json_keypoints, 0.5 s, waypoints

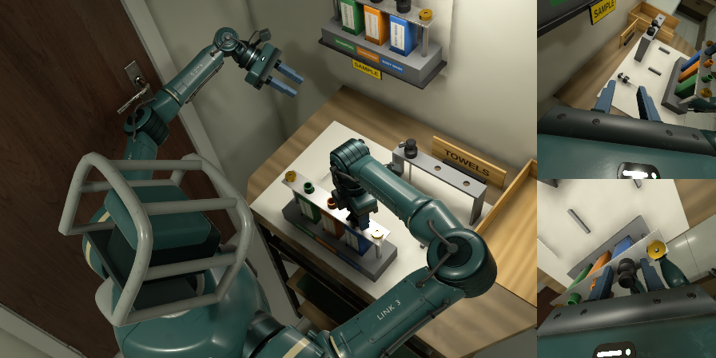R 423 -44 187, 0 0 -100, -40 -92 0, 48. L 621 302 230, 27 -77 -57, -94 -33 0, 38. Base. Camera -20 -464 1203, 32 51 -80, 66 -72 -20
{"right": {"points": [422.8, -43.8, 306.8, 436.3, -12.6, 186.9, 409.2, -74.8, 186.8]}, "left": {"points": [588.9, 395.0, 299.2, 593.7, 292.5, 230.6, 648.3, 311.5, 230.4]}, "base": [0.0, 0.0, 0.000]}

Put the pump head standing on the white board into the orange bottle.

{"right": {"points": [422.3, -40.9, 338.9, 437.8, -11.0, 218.9, 410.1, -72.9, 219.0]}, "base": [0.0, 0.2, 0.000]}
